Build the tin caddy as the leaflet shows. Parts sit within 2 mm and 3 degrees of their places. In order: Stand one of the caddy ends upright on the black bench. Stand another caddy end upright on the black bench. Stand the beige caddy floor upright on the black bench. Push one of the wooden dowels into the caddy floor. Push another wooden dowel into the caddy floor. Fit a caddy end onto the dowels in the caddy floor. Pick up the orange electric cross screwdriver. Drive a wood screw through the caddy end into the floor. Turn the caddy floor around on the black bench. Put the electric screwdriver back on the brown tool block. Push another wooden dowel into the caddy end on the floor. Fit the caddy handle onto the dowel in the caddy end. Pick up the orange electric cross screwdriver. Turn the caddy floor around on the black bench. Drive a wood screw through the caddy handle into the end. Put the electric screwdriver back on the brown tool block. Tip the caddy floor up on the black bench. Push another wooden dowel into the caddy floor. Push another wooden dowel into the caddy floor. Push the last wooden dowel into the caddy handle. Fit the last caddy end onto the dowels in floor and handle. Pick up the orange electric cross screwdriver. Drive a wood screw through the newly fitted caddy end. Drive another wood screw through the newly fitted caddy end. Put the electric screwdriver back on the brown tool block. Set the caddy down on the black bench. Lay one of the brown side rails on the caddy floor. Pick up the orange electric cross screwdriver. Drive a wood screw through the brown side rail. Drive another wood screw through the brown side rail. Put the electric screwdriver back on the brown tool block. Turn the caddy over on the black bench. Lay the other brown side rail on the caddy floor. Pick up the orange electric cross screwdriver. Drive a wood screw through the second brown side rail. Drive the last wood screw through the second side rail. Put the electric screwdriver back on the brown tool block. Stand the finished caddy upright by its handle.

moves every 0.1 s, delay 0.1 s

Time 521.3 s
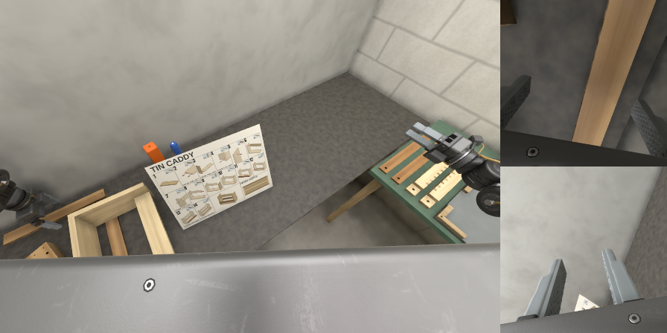C558 R631610354442500581535591524041e654565255 L307682309500600500446500584110e351575279

L500523502
L500520501
L500514500
hold
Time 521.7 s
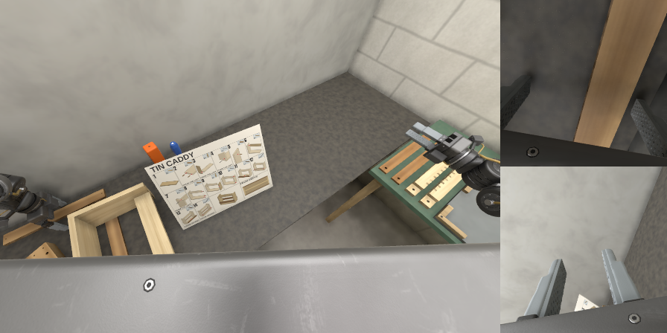C558 R631610354442501581535591524041e655565255 L307689310500600500446500584110e356585281

L500502500
hold
L500501500500500500460
L500500501500500500460
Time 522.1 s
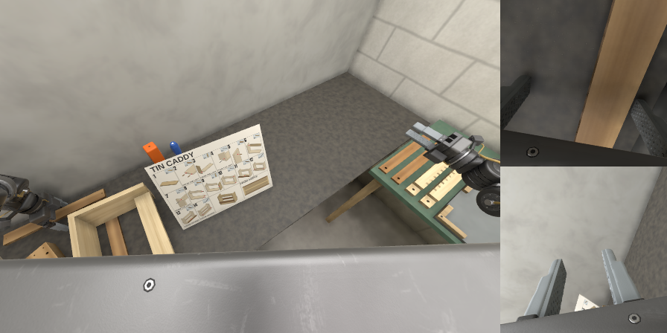C558 R631610354442500581535591524041e654565255 L307690310500600500446500584110e357586281

L500500500500500500460
hold
hold
L500500500500500500460
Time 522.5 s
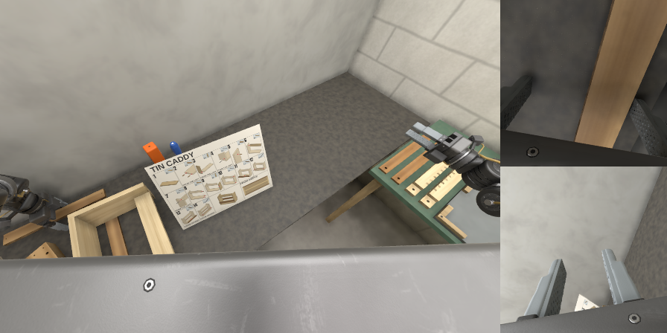C558 R631610354442500581535591524041e654565255 L307690310500600500446500584093e357586281

L500500500500500500460
L500500500500500500460
L500500500500500500460
L500500500500500500460
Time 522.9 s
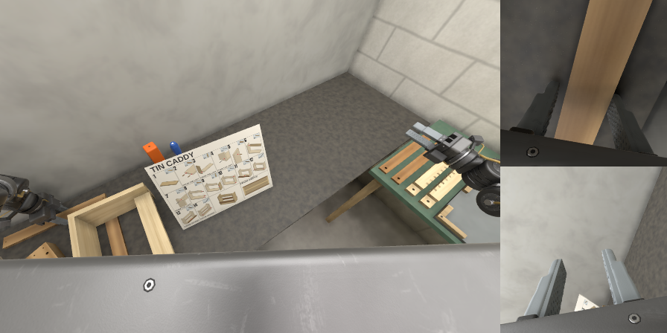C558 R631610354442500581535591524041e654565255 L307690310500600500446500584045e357586281

L500500500500500500490
L500500500500500500490
L500500500500500500490
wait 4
R487501496501497501529 L502494496
R472503491502493503500 L505487492
R454506484502489505500 L508476488500499499500
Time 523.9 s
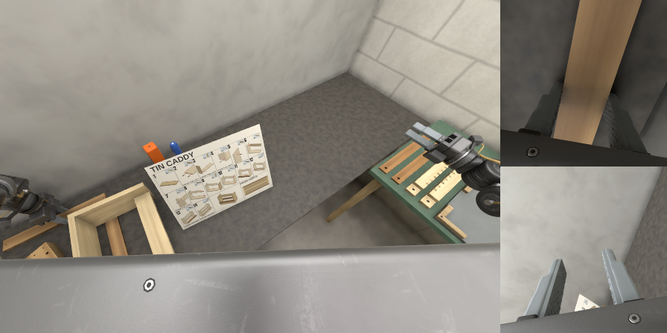C558 R628611353440499580533591526048e654565255 L307689309500600500446500584044e353580279

R442507480503486506500 L512466485500499498500
R435508477503484507500 L516453483500498495500
R434508477504484507500 L521443482500496491500
R433508476504484507500 L527438485500495488500
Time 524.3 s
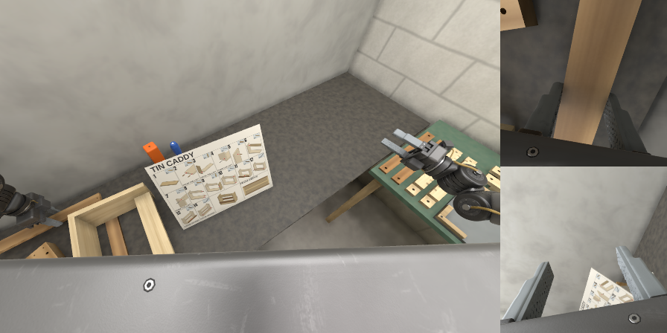C558 R602614345424489565518592536070e653571258 L314671302505600500444503583044e342562265

R434508476504484507500 L534439489500495487500
R434508477503483507500e488521520 L543444494500494486500
R435508477503483507500e485522524 L550450498499493484500
R436508478504484507500 L557457503499493483500
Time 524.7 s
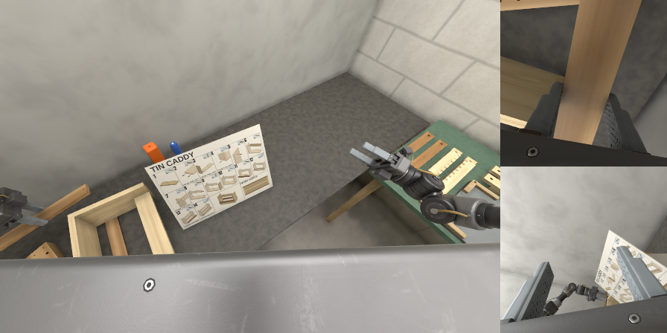C558 R575617336414479546500591542070e648580266 L329649299523597501439513578044e338552249

R435508477504484507500 L563462507500493482500
R435508477503484506500 L565465509500492482500
R435508476503485506500 L567465510500492481500
R436509477502489504500 L567466511500492481500
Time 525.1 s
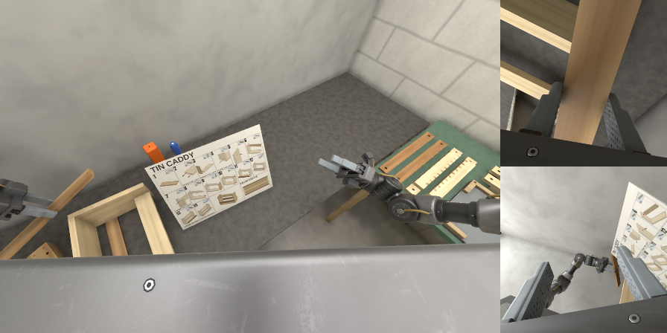C558 R548620327408468525482587545070e639591275 L355634302545589505436528571044e337550242

R437510479501494502500e474522524 L566467511500492481500
R436510480e472521523 L567467512499492481500
R437510481e470523520 L567469512500492481500
R437510480e466526516 L569476512500492480500
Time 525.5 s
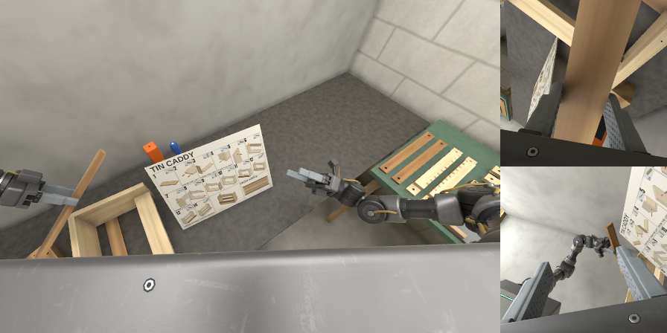C558 R526624320408466520478587545070e628600284 L378623305562578509437542565044e337550238

R437510480e463528514 L571483512500492480500
R437510480e459529512 L572488513500492479500
R439510481e457529510 L572491513500491479500
R450509485 L571492513500491479500
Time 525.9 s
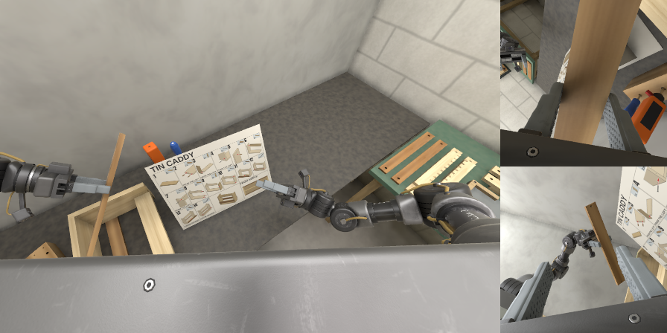C558 R500628313408466520478587545070e612612289 L406617310579559517443558558044e337551239

R463507489 L571492513500491480500
R481503494 L571492513499491480500e503509543
R493501497 L572493513499491479500
L570493514500491480500
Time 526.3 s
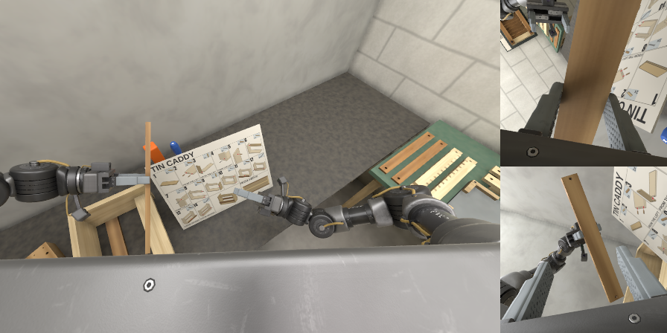C558 R487630309408466520478587545070e604617290 L434614314589537527454572551044e339554255

L570497513500491480500
L567503512500491480500
L561512511499492481500
L546518508499493484500
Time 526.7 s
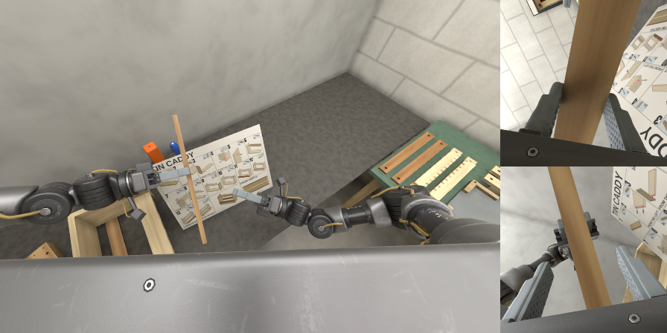C558 R487630309408467520478587545070e604617290 L461614319592513538469583547044e350572278

L531521505500495488500
L516515502500497493500
hold
hold
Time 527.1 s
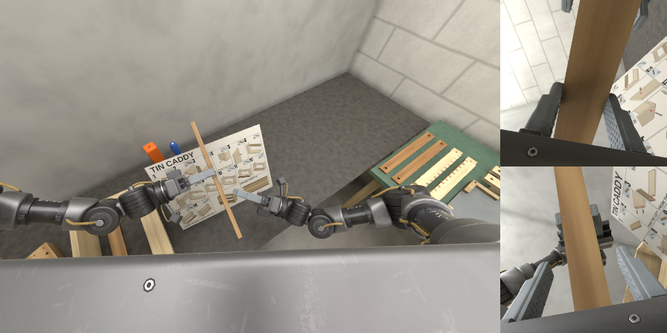C558 R487630309408467520478587545070e604617290 L472620321590500544478587545044e358585283

hold
hold
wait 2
L501500500
R500500500
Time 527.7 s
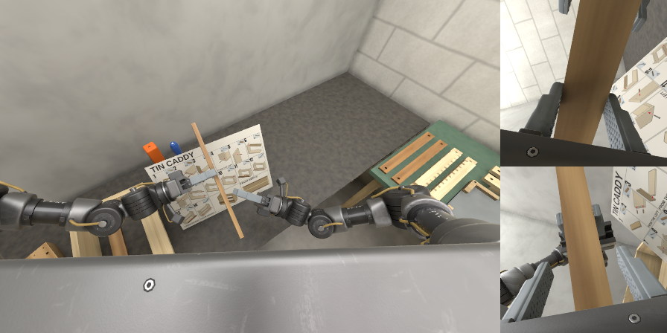C558 R487630309408467520478587545070e604617290 L472620321590500544478587544044e358586283

R500500501
hold
hold
hold
R491496500
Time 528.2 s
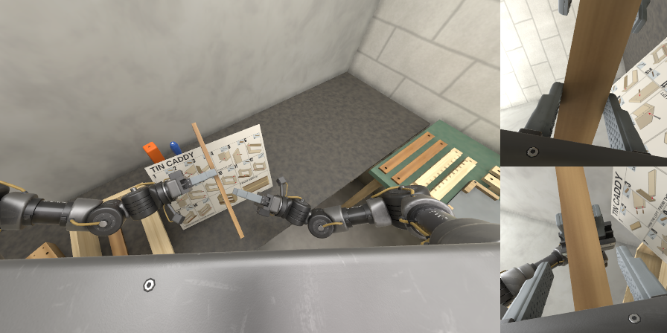C558 R487630309408467520478587545070e604617290 L472620321590500544478587544044e358586283

R482493502
R475490503
R474490505
R479492504
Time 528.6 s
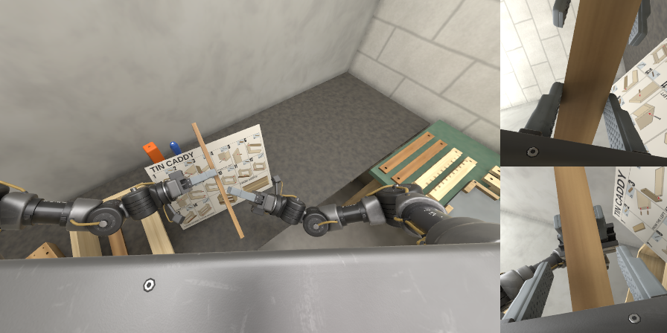C558 R480627310408466520478587545070e598618293 L472620321590500544478587544044e358586283

R486495503500500499500
hold
hold
hold
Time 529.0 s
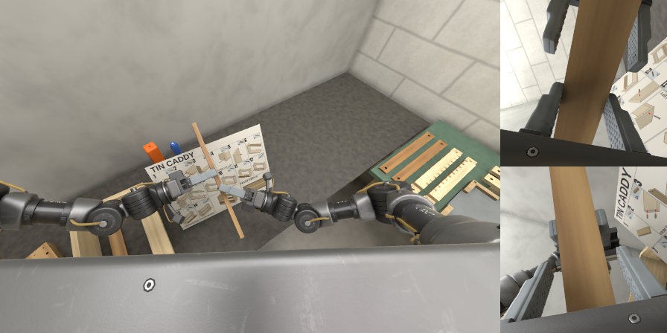C558 R475625311408467520479587545070e595618294 L472620321590500544478587544044e358586283

R500500500500500500460
R499500500500500500460
R500500500500500500460
R500500500500500500460
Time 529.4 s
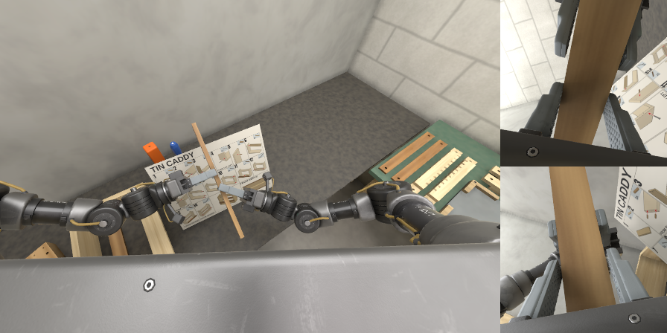C558 R475626312408467520479587545044e595618294 L472620321590500544478587544044e358586283

R500499499500500500490
R500499499500500500490
R500500499500500500490
R500500500
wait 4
L500500500500500500523
hold
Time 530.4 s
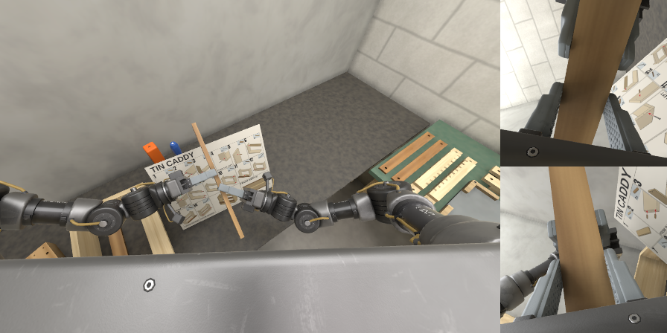C558 R475625312408467520479587545044e595618294 L472620321590500543479587544044e358586283

hold
L500500500
hold
hold
L490500495
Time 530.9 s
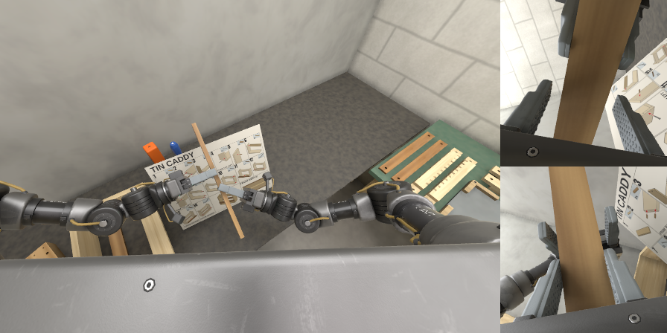C558 R475626311408468520479587545044e595618294 L472620321590500543479587544067e358586283

L478499489501500501500
L463493481502500503500
L453486478503501507500
L450477481505502512500
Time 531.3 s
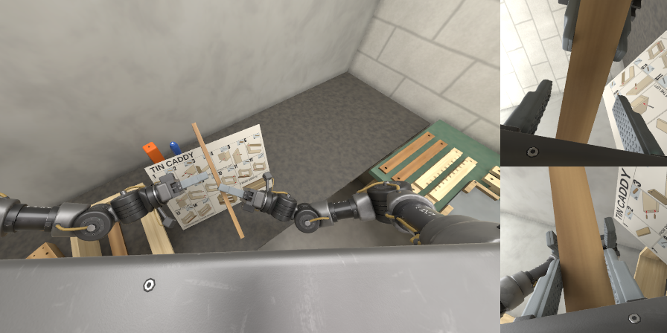C558 R475626311408467520479587544044e595618294 L462618316590502544476586546067e348577271

L449470489507502517500
L447471499508502519500
L444478509509503520500
L442487519509503520500
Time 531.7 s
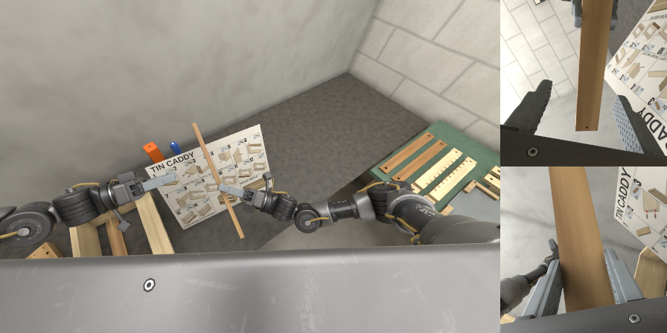C558 R475626312408467520479587545044e595618294 L441608313589518542459573554067e338556249

L441494526508503520500
L441500531508502520500
L443504534508502520500
L445509536508502521500
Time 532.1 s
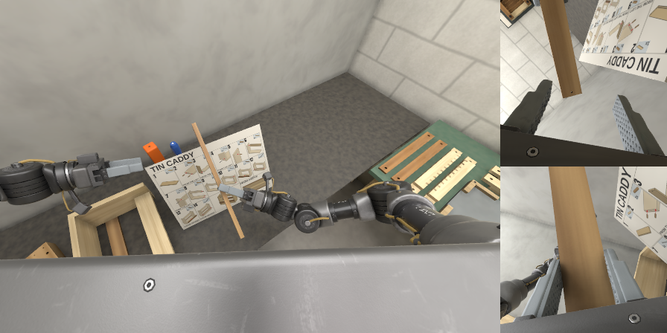C558 R475626312408468520479587545044e595618294 L418606324583536543444553564067e337551241

L449515538509502521500
L459527538509502520500
L470540537508502520500
L486551533508502521500e504508541
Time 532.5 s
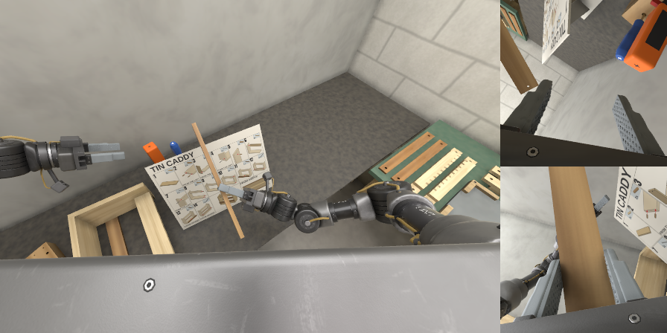C558 R475625312408468520479587545044e595618294 L399614339572552546435527571067e338552250

L499555528508502520500
L506547521507502517500
L508536513505501512500
L506519506503500507500
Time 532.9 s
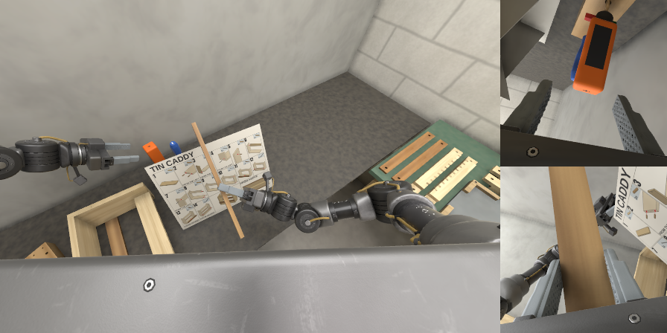C558 R475625311408468520479587544044e595618294 L398633349559563549434504575067e341556263

hold
hold
hold
hold
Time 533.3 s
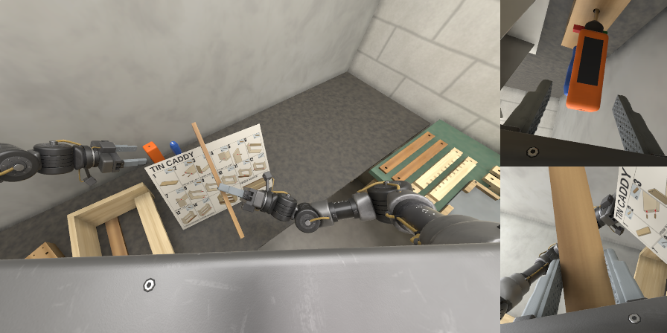C558 R475625312408468520479587545044e595618295 L399636350557565551433500574067e342556264

hold
L506507507499500500500
L512514514498501500500
L518520519498501500500
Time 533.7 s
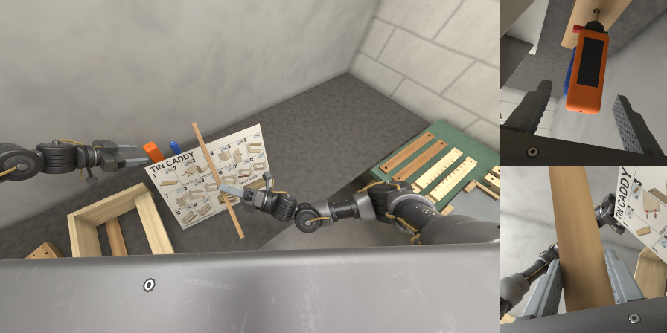C558 R475625312408468520479587545044e595618295 L401639353557565550434501575067e343558269

L519521520498501500500
L518520517
L515517514
L511514509
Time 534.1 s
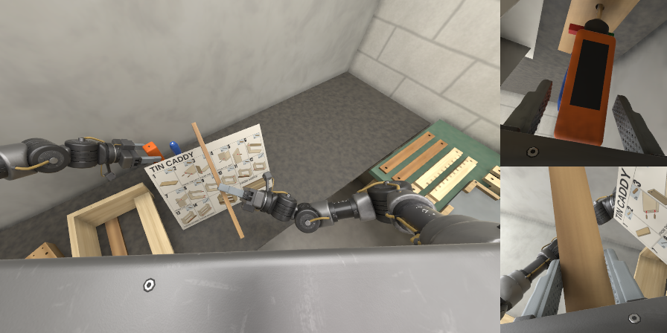C558 R475625311408468520479587544044e595618294 L408647359558566548434502575067e348563278

R500499499 L508509506
L505504503
hold
L500500500
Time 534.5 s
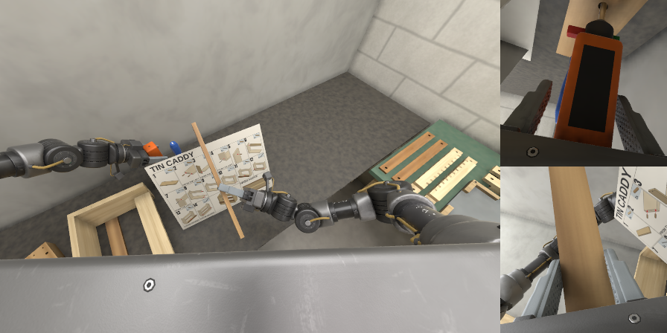C558 R475625311408467520479587545044e595618294 L411649361557566548434502575067e350565281

L500500500500500500460
L499500500500500500460
L500500500500500500460
L500500500500500500460
L500500499500500500460
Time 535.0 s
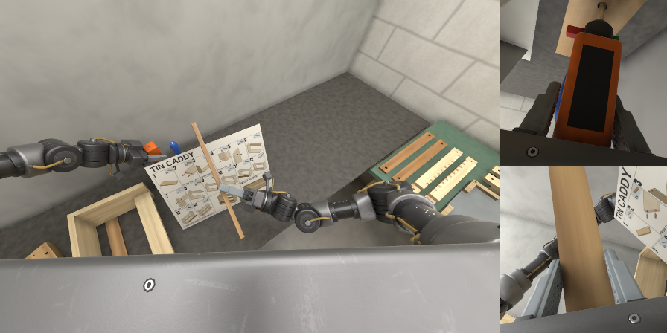C558 R475625311408468520479587545044e595618294 L411649361557566548434502575042e350565281

L500500499500500500490
L500500499500500500490
L500500500500500500490
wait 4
R500495500e499496504 L500491500
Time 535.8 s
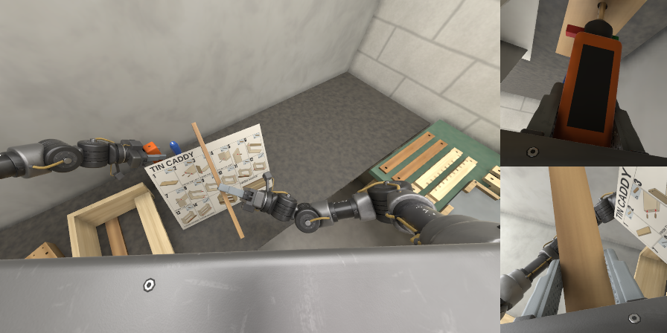C558 R475625311408468520479587545044e595618294 L411649361557566548434502575042e350565281

R500491500 L500481500
R500492500 L500467501
R501496499 L501457501
L501451502500499500500e493478491
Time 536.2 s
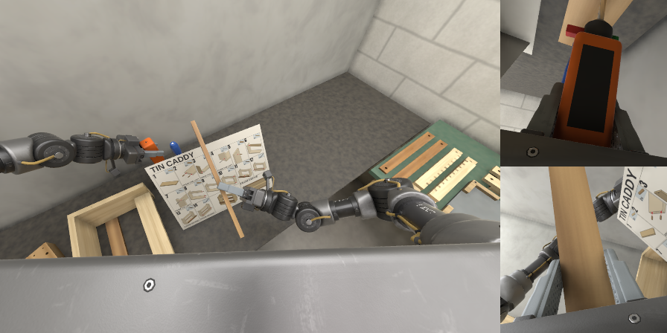C558 R475623311408468520479587544044e596617296 L411639361557566548434502575042e347560278

L502449504501497500500e494477492
L503444507501492500500e494476491
L506440511501486500500
L510438518501482500500
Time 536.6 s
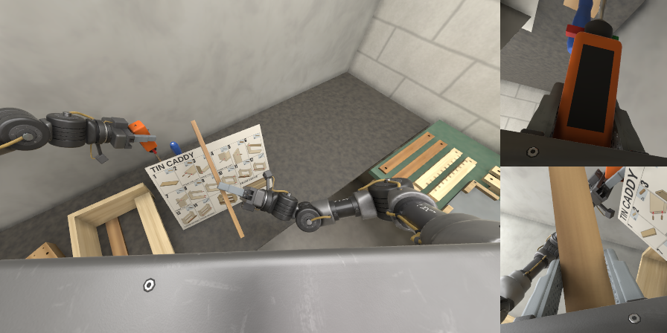C558 R475623311408468520479587544044e596617296 L412617364552566555426501568042e345550275

L516439526501480500500
L523447534501478500500
L527456540501476500500e528473549
L533469546501473500500e541472561
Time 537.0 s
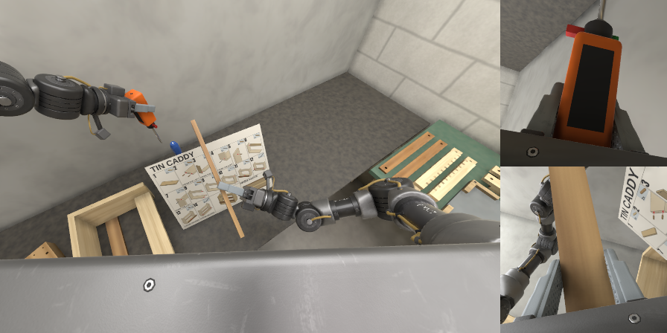C558 R475623312408468520479587545044e596617296 L420596376533565568410501543042e351542287

L536481551501471500500e557474571
L538495551501470500500e571481574
L536506549501470501500e580488568
L528514537501476501500
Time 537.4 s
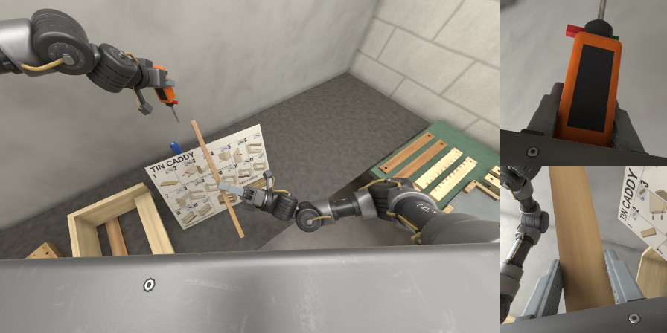C558 R475623311408467520479587544044e596617296 L433593396504565576400501504042e377534313

L519517524501483500500
L508513511501490500500
hold
hold
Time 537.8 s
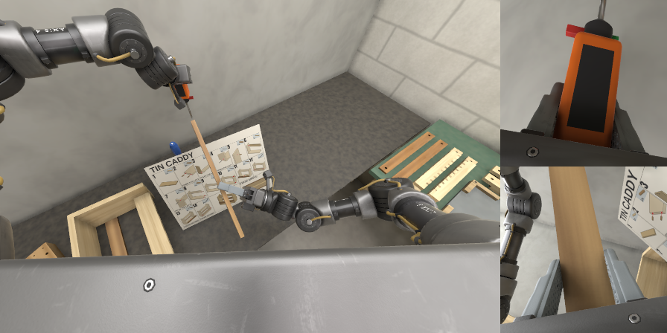C558 R475623311408468520479587544044e596617296 L438597402491563577401500488042e391536322

hold
hold
hold
hold
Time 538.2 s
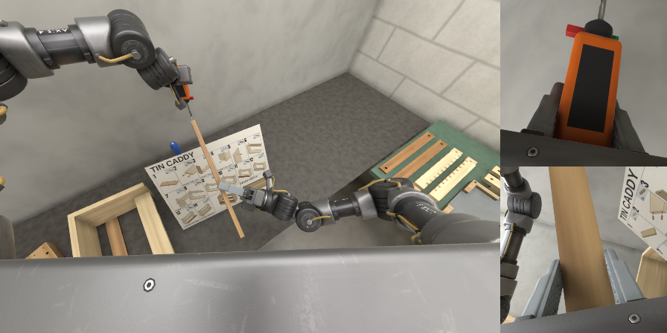C558 R475623311408467520479587544044e596617296 L438598402491564577401500488042e391536322

B500500502
B499500508
L501499499 B498500518
B497500528
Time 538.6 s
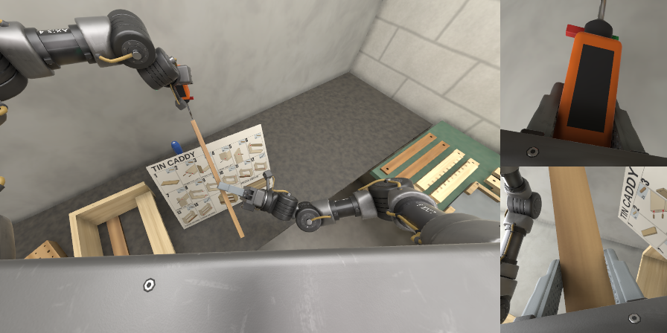C558 R475623311408467520479587544044e595617295 L438598402491564577401500488042e391536322

R498499498 L498499498 B496500538
B495500546
B495500553
L499498499 B494500559
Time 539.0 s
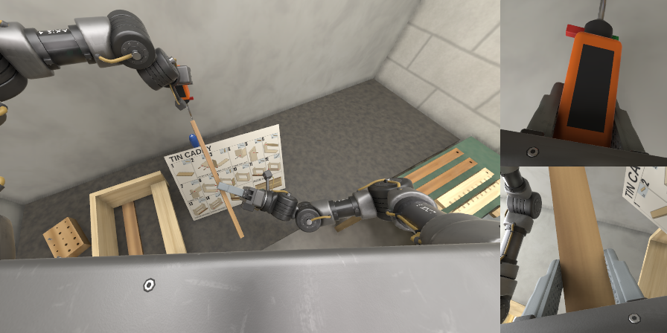C558 R475623311408468520479587544044e596617296 L438598402491564577401500488042e391536322

L499498499 B493500565
B492500571
R499500499 B492499575
B492499577
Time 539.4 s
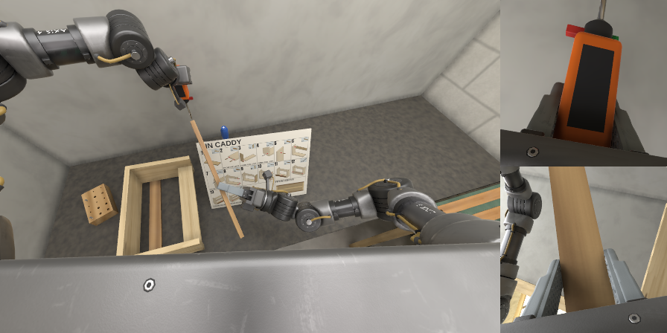C558 R475623311408468520479587544044e598617293 L438598402491564577401500488042e394536325

B492499580
B492499580
B491499580
B491499579
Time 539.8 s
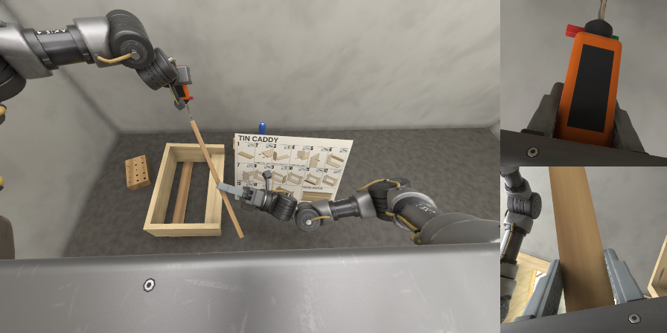C558 R474623311408468520479587544044e595617295 L438598402491564577401500488042e391536321

B492499576
B493499572
B493499567
R501499500 B493499560
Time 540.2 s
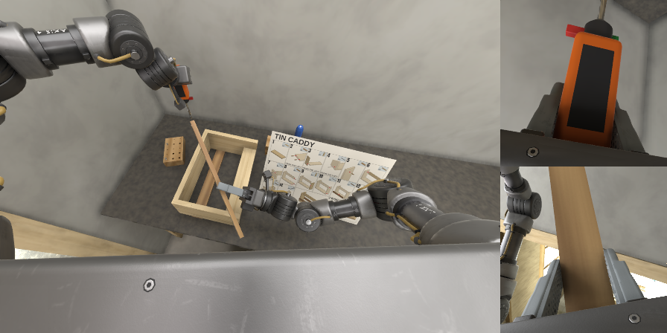C558 R475623311408468520479587544044e596617296 L438598402491564577401500488042e391536322

B494500553
B495500546
L502499499 B496500539
B497500531
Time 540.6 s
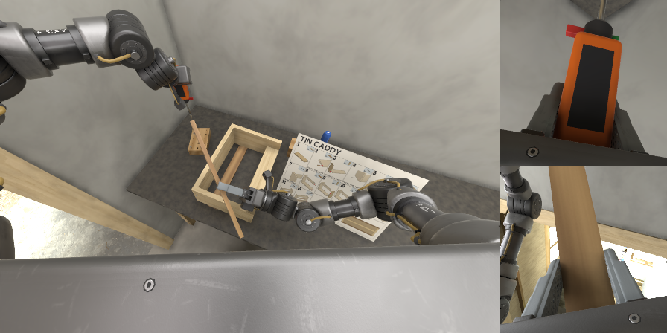C558 R475623311408468520479587545044e596617296 L438598402491564577401500488042e391536322

R501500500 L502499500 B498500521
R502500500 B499500512
L503499500
hold
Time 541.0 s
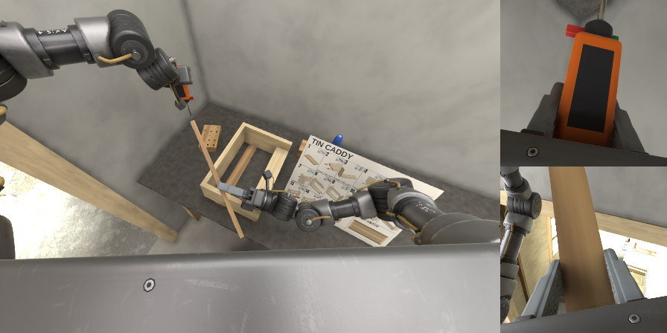C558 R475623311408468520479587545044e596617296 L439598402491564577401500488042e391536322

hold
L500499500
hold
hold
